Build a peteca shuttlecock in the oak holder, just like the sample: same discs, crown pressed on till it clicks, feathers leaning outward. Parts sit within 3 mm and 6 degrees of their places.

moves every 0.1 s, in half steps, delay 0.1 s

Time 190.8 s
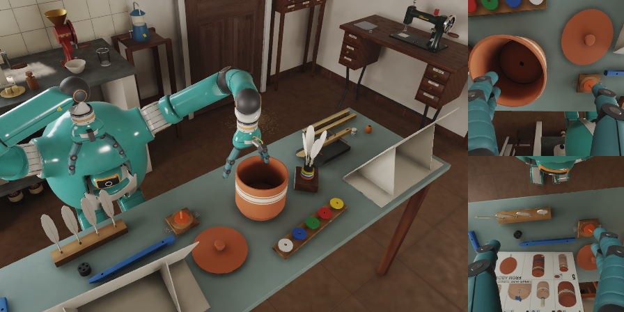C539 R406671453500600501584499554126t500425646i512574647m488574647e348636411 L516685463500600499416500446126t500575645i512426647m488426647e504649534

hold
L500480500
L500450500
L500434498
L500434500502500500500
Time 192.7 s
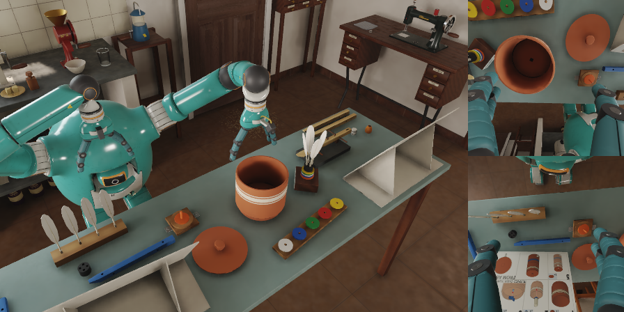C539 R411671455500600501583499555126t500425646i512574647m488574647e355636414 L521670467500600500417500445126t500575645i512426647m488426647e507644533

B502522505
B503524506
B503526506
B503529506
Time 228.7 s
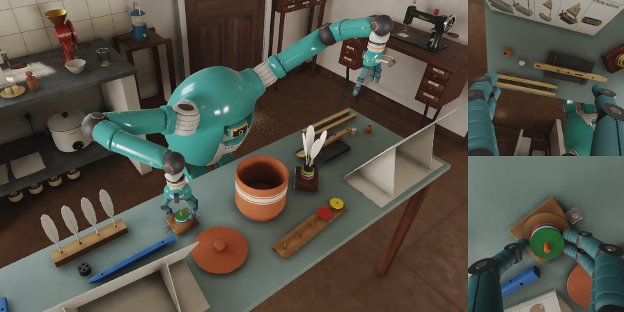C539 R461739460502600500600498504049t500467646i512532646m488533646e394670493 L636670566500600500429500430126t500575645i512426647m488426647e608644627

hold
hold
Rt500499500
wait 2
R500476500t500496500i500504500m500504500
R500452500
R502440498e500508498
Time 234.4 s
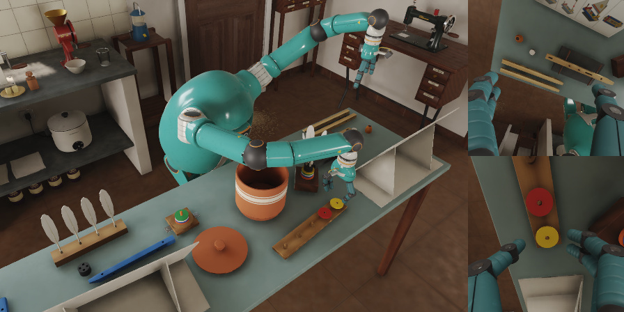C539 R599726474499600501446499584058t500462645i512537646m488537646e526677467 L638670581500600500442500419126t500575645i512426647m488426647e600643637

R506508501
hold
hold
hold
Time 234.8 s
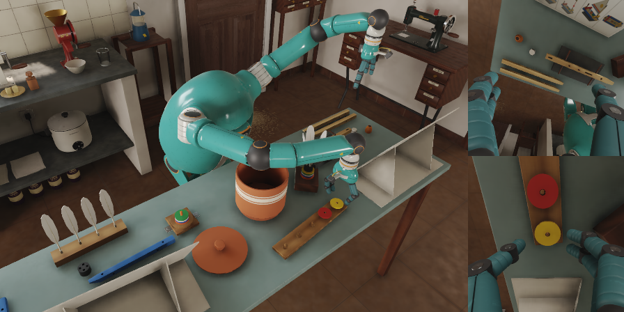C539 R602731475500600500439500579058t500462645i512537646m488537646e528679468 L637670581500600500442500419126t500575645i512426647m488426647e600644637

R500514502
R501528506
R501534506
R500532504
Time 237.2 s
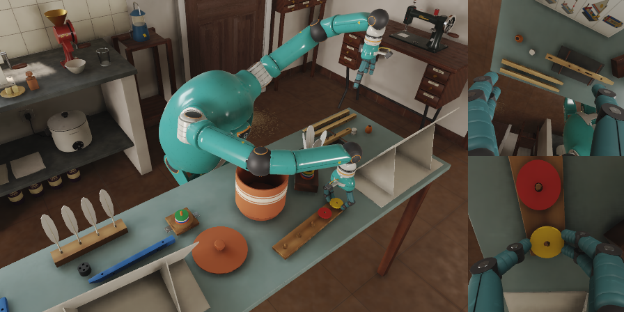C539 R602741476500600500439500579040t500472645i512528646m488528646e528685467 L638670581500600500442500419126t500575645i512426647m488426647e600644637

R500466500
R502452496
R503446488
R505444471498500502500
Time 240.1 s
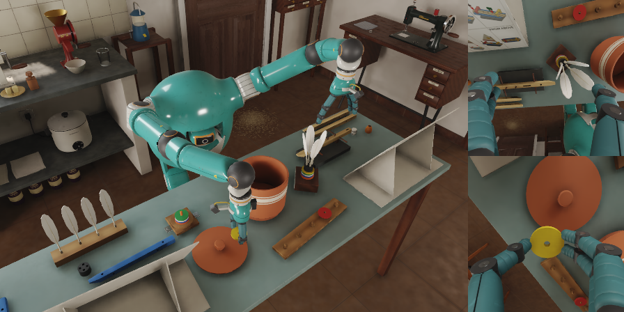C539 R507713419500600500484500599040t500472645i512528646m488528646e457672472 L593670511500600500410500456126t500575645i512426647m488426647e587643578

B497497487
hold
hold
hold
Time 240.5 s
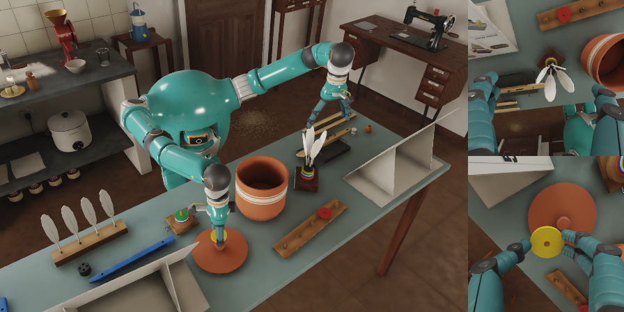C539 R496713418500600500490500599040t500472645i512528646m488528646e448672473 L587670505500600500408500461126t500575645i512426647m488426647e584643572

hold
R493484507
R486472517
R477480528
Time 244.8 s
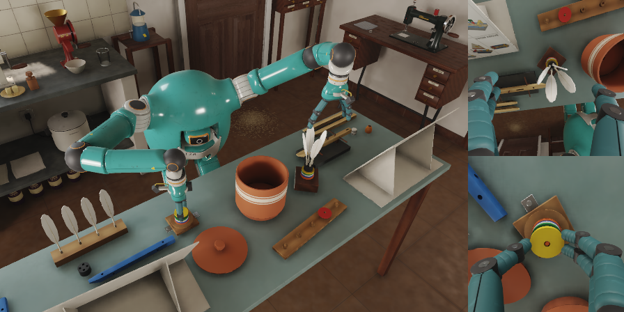C539 R461734459500600501488499599040t500472645i512528646m488528646e387680467 L587670505500600500408500461126t500575645i512426647m488426647e584644572

R500512500
R500510500
hold
hold
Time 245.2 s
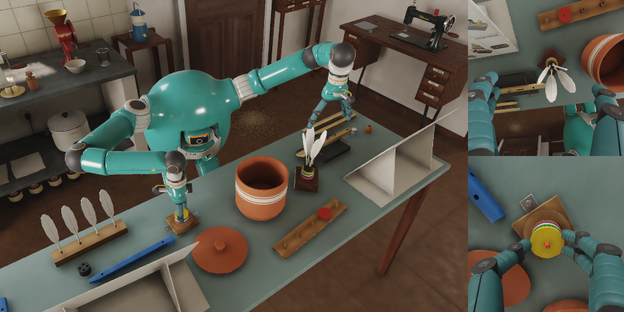C539 R461736459500600501488499599040t500472645i512528646m488528646e387681467 L587670505500600500408500461126t500575645i512426647m488426647e584644572

hold
Rt500505499i500496499m500496499
Rt500501500i500499500m500499500
Rt500498500i500502500m500502500
Rt500497500i500503500m500503500
Rt500496500i500504500m500504500
hold
hold
Rt500498500
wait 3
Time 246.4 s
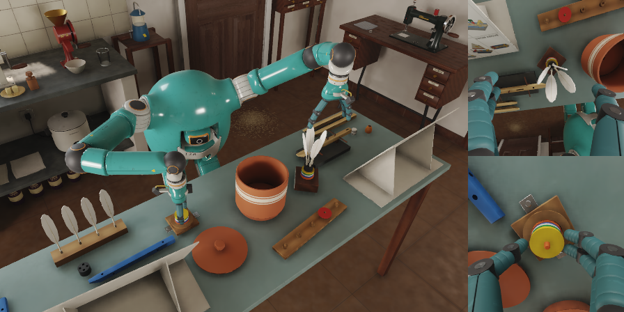C539 R461737459500600501488499599050t500466646i512533646m488533646e387681467 L587670505500600500408500461126t500575645i512426647m488426647e584644572

R500476500t500503500i500498500m500498500
R496452498t500506499i500496500m500496500
R485444489500504500500t500502500i500499500m500499500e489472511
R468450479500510502500e475470514
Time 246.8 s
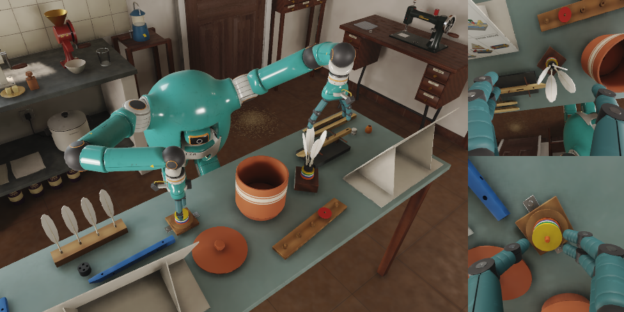C539 R461730459500600501488499599045t500469645i512531646m488531646e387679467 L587670505500600500408500461126t500575645i512426647m488426647e584644572

R444470463500518502500
R425494451500524502500
R416504444500526500500t500499500
R414506442498526500500
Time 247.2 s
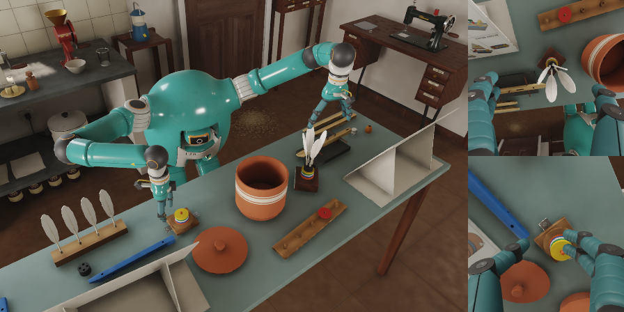C539 R450725451500600501500499600046t500468645i512531646m488532646e378675471 L587670505500600500408500461126t500575645i512426647m488426647e584644572

R414506442498526500500
R414506442498526500500
R416506442500526502500e466492525
R414506442500526502500
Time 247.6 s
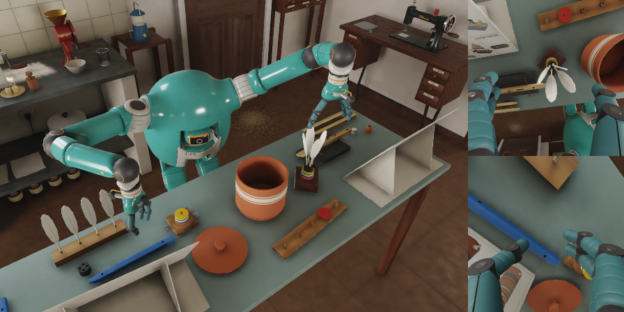C539 R429726437501600501523499597047t500467645i512532646m488532646e367676477 L587670505500600500408500461126t500575645i512426647m488426647e584644572

R416504442498526500500
R416506444498526500500
R416506444498528500500
R416506444498528502500
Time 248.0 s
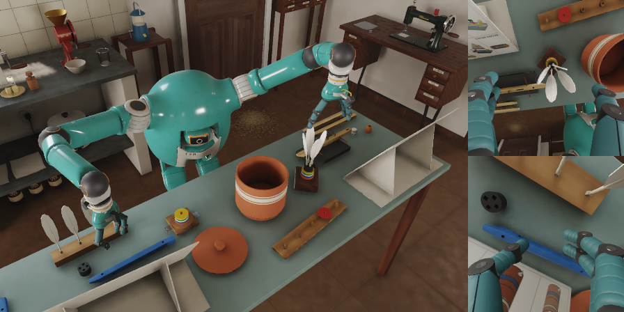C539 R410728424501600501542499591047t500467645i512532646m488532646e362675481 L587670505500600500408500461126t500575645i512426647m488426647e584644572

R416508444500526502500
R423512447500522500500
R444524461498518500500
R468534477498510502500
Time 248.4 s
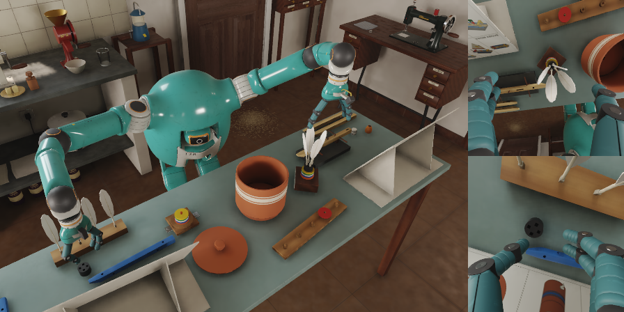C539 R393730413501600500558499581047t500467645i512532646m488532646e362677481 L587670505500600500408500461126t500575645i512426647m488426647e584644572

R487524491500504502500
R498508498
hold
R500500500
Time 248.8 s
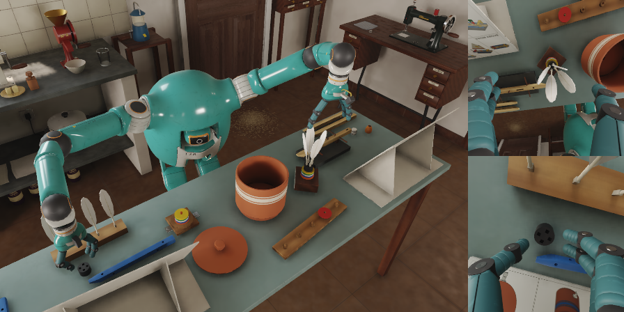C539 R390734411500600500561499580047t500467645i512532646m488532646e362679480 L587670505500600500408500461126t500575645i512426647m488426647e584644572

hold
hold
R502512496
R503524494498500500500
R501530494
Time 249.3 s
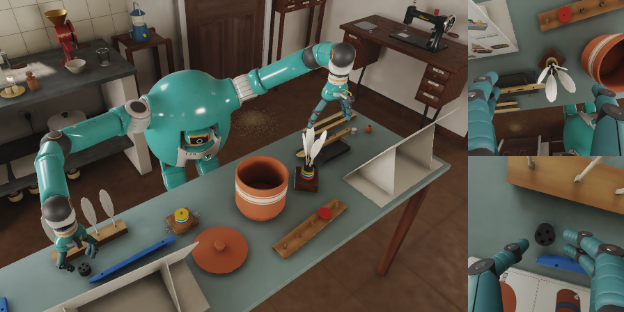C539 R390736410500600500561500580047t500467645i512532646m488532646e363679480 L587670505500600500408500461126t500575645i512426647m488426647e584644572

R502528498t500502500i500497500m500497500e502502498
R500528500t500505499
R500522500t500502500i500498500
R500514500t500506499i500496499m500496499
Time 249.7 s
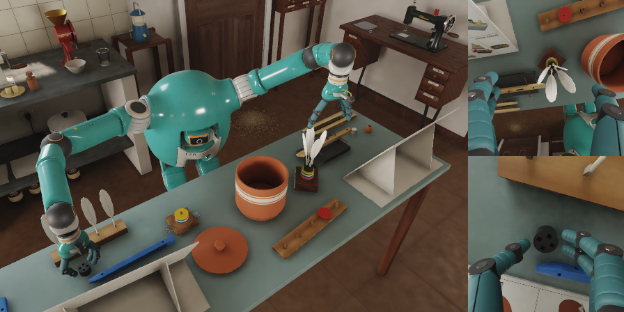C539 R390742409500600499561501580042t500470645i512529646m488530646e363680479 L587670505500600500408500461126t500575645i512426647m488426647e584644572

R500506500t500499500i500499500m500499500
hold
Rt500503501i500497501m500497501
Ri500496500m500496500
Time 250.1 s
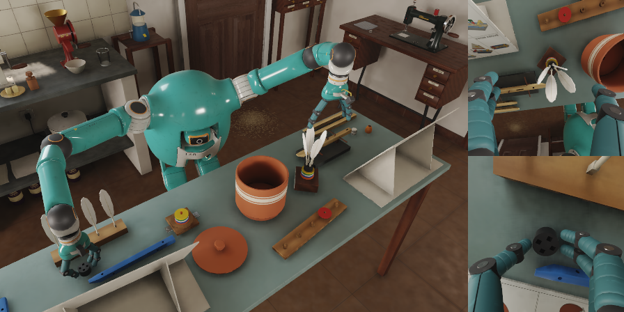C539 R390743409500600499561501580041t500471645i512528646m488528646e363681479 L587670505500600500408500461126t500575645i512426647m488426647e584644572

Ri500495500m500495500
Rt500505500i500495500m500495500
Rt500506500i500495500m500495500
Rt500501500i500499500m500495500
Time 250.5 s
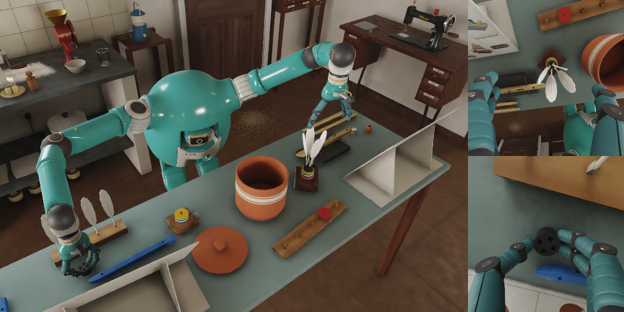C539 R390743409500600499561500580031t500475646i512524647m488524647e363681479 L587670505500600500408500461126t500575645i512426647m488426647e584644572

Rt500505498i500497499m500497499
Rt500513495i500490497m500491497
Rt500522491i500484494m500485494
Rt500522491i500483494m500484494
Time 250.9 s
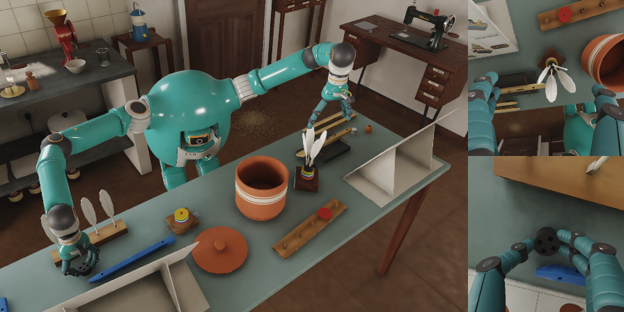C539 R390743409500600499561500580029t500477645i512523647m488522647e363681479 L587670505500600500408500461126t500575645i512426647m488426647e584644572

Rm500484494
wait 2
R500482500
R504462504
R520454516500498500500
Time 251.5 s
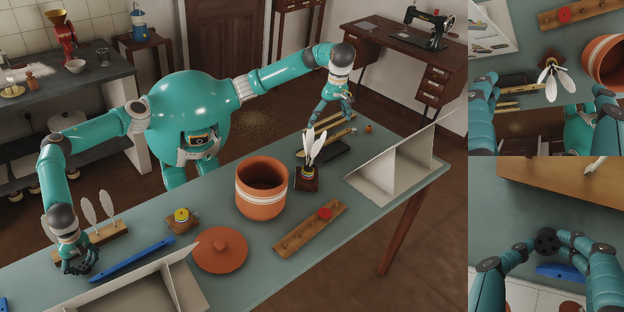C539 R390741410500600499561500580027t500478645i512522646m488521646e363681479 L587670505500600500408500461126t500575645i512426647m488426647e584644572

R535460533500494500500
R555474549500490500500
R568490560500488500500
R572498563502488500500
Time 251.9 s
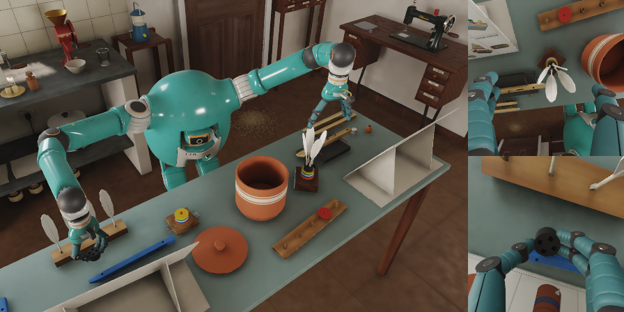C539 R400734418500600499556501583027t500478645i512522646m488521646e361678482 L587670505500600500408500461126t500575645i512426647m488426647e584644572

R570498560502488500500e498490504
R559498547502488498500
R548496536502490498500
R549492533502492500500
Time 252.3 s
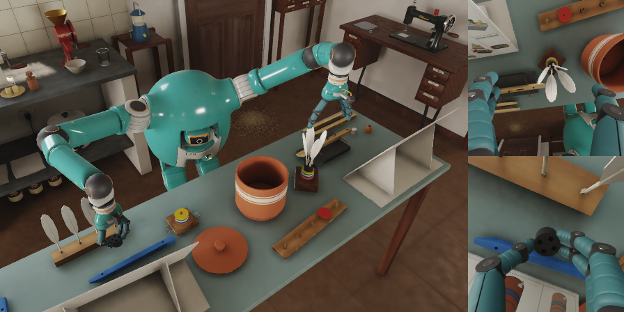C539 R414733430500600500549500587027t500478645i512522646m488521646e360676483 L587670505500600500408500461126t500575645i512426647m488426647e584643572

R558486535
R570482541500496500500
R579480547500496500500
R583478548500496500500e540492474
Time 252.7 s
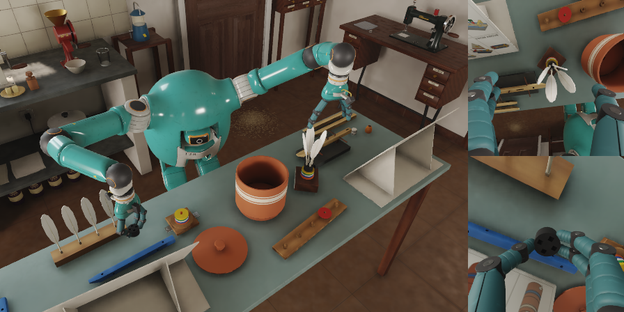C539 R427730438500600500545500589027t500478645i512522646m488521646e364676480 L587670505500600500408500461126t500575645i512426647m488426647e584644572

R583478550
R583478552500496498500
R583480552
R581484550
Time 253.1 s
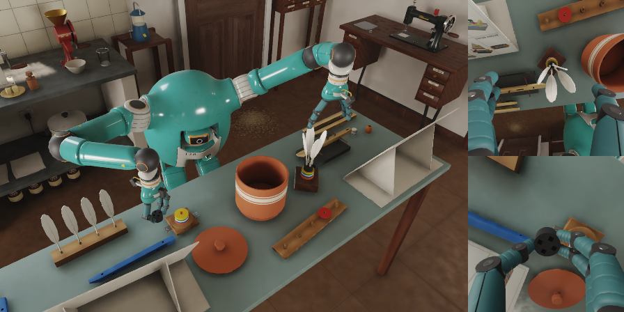C539 R443726448500600499543501590027t500478645i512522646m488521646e373675474 L587670505500600500408500461126t500575645i512426647m488426647e584644572

R577494547500496500500
R560512536e546498481
R534524521e525504490
R515518509
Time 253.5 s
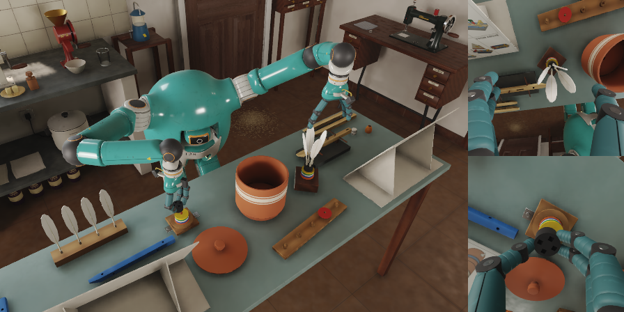C539 R459725458500600499541501591027t500478645i512522646m488521646e386675468 L587670505500600500408500461126t500575645i512426647m488426647e584643572

R504508504502500498500
hold
hold
R498504500502498500500
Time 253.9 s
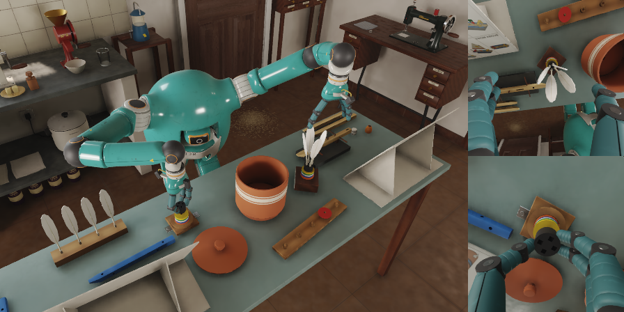C539 R461727459500600500541500591027t500478645i512522646m488521646e387676467 L587670505500600500408500461126t500575645i512426647m488426647e584643572

R498508498504498502500
R500510498
R500510500502500500500
R500508500
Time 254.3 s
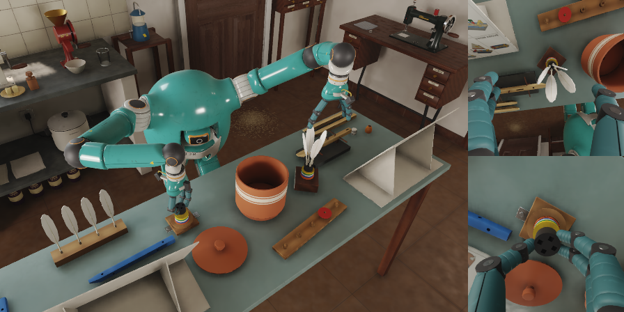C539 R461728459500600502540499591027t500478645i512522646m488521646e387676467 L587670505500600500408500461126t500575645i512426647m488426647e584643573

R500506500
R500508500
R500510500
hold
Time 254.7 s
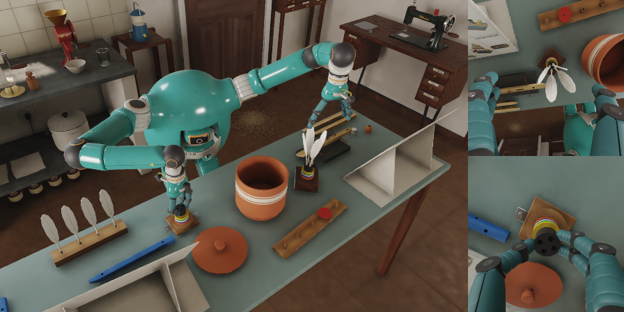C539 R461731459500600502540498591027t500478645i512522646m488521646e387677467 L587670505500600500408500461126t500575645i512426647m488426647e584643573

hold
hold
R500504500
R500508500
R500512500
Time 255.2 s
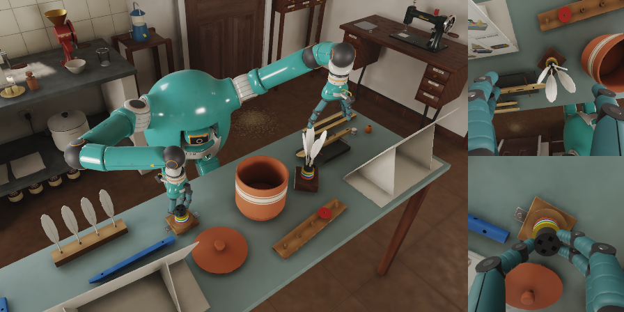C539 R461731459500600502540498591027t500478645i512522646m488521646e387678467 L587670505500600500408500461126t500575645i512426647m488426647e584643573

R500514500
R498516500
R498516500
R498516502
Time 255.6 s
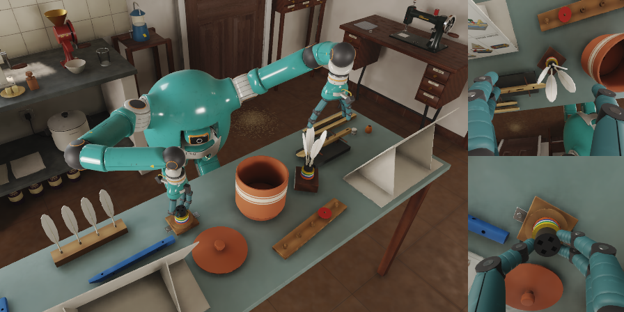C539 R461732459501600502540498591026t500478645i512522646m488521646e387678467 L587670505500600500408500461126t500575645i512426647m488426647e584643573

hold
R498516500
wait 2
R498508502
R498500502
R498496500
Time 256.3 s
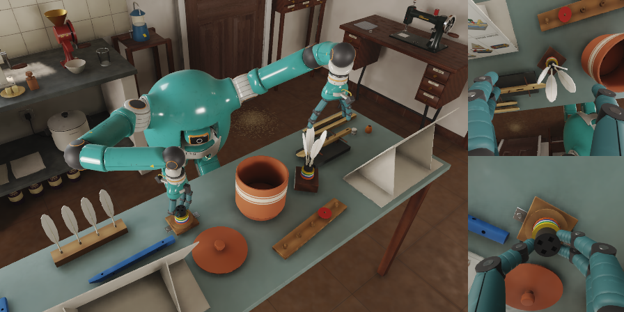C539 R461732459500600502540498591026t500478645i512522646m488521646e387678467 L587670505500600500408500461126t500575645i512426647m488426647e584643573

R500494500
R500492500
hold
hold
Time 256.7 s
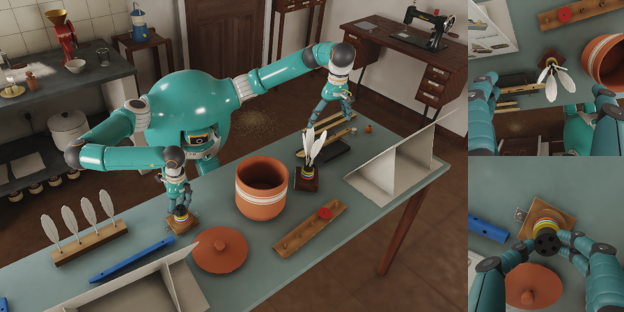C539 R461731459500600502540498591027t500478645i512522646m488521646e387678467 L587670505500600500408500461126t500575645i512426647m488426647e584643573

hold
R500506500
R500510500t500515495i500487496m500488496
Rt500505499i500495499m500496499
Rt500499500i500501500m500501500
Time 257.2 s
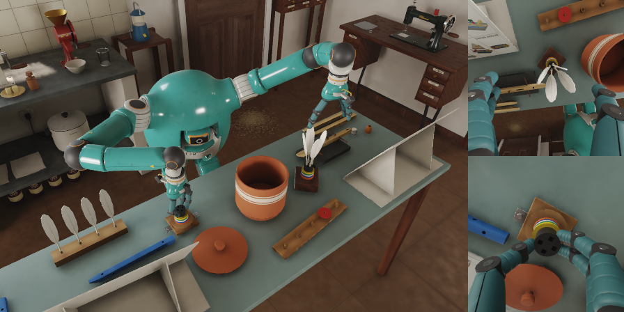C539 R461732459500600502540498591027t500478645i512522646m488521646e387678467 L587670505500600500408500461126t500575645i512426647m488426647e584643573

Rt500498500i500502500m500502500
Rt500497500i500503500m500503500
Rt500497500i500504500m500504500
R500502500
Rt500497500
Rm500502500
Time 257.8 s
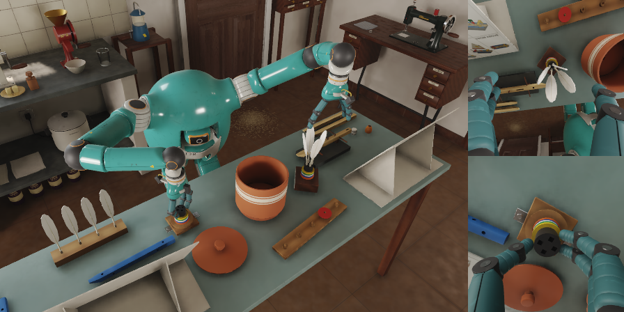C539 R461732459500600502540498591037t500473645i512527646m488527646e387678467 L587670505500600500408500461126t500575645i512426647m488426647e584643572

Rt500498500i500501500
hold
Rt500499500
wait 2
R500478500t500508500i500492500m500492500
R496454500500502500500t500502500i500499500m500499500
R480440496498514500500t500509498i500493499m500494499
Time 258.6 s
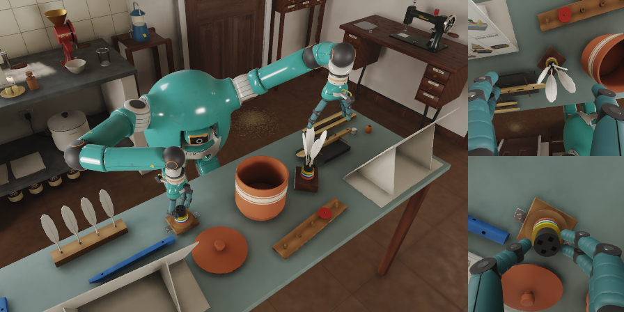C539 R461732459500600502540498591040t500471645i512528646m488528646e387678467 L587670505500600500408500461126t500575645i512426647m488426647e584643573

R461440492498528498500t500505500i500495500m500496500e464466522
R437454490496544496500t500504500i500496500
R418470488496556496500t500503501i500496501m500497501
R412478486495560494500m500496501
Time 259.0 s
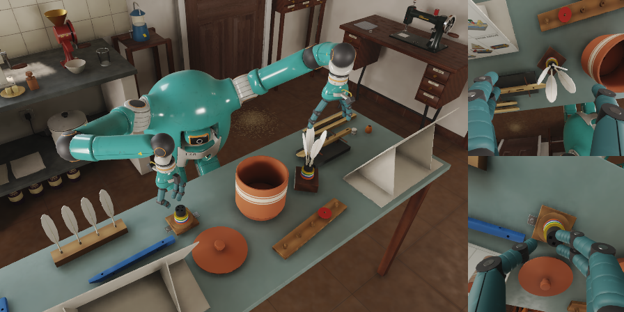C539 R453718458502600500558499582025t500479645i512521646m488521646e379672472 L587670505500600500408500461126t500575645i512426647m488426647e584644572

R412476484495562494500t500506498i500495499m500495499
R414472484497562494500t500501500i500498500m500498500
R416464486497562492500m500499500
R418454484497562492500
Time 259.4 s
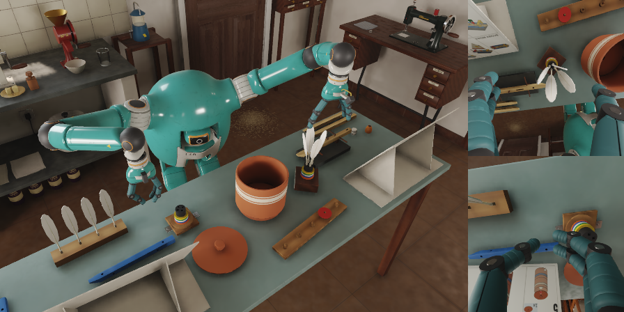C539 R436714455505600496585498552018t500483644i512517646m488517646e362669483 L587670505500600500408500461126t500575645i512426647m488426647e584644572

R418448484499562492500
R416450484499562490500
R414456482499562490500
R410464483499562490500
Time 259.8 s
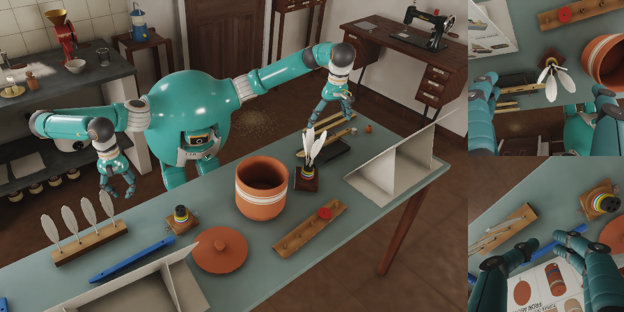C539 R416703451510599491600491502019t500482645i512517647m488517647e351667496 L587670505500600500408500461126t500575645i512426647m488426647e584644572

R408472481499562490500
R406476481499562488500
R406480483499560488500
R406486483501558488500e478504544
